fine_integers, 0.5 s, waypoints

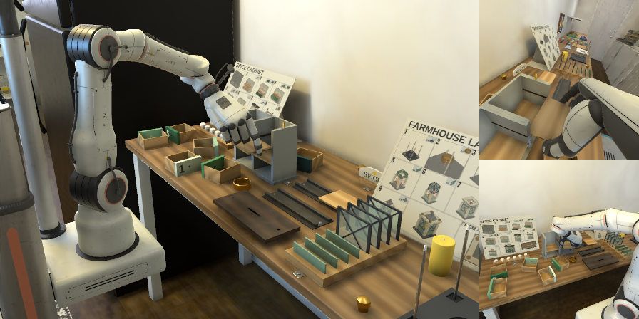R 564 58 137, 37 -1 -93, -2 -100 0, 71, tips 22 5 177, 21 130 178, 9 64 89, -14 61 79, -31 59 72. Base. Camera -219 -1158 694, 48 78 -39, 85 -53 -2
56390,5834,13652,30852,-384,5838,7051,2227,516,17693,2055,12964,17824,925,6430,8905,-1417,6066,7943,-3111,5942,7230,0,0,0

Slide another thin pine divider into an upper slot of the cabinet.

56729,5621,13652,30947,97,5868,5510,2254,2316,17699,2238,11086,17943,927,6434,8897,-1439,6109,7912,-3026,5880,7326,-64,71,-6
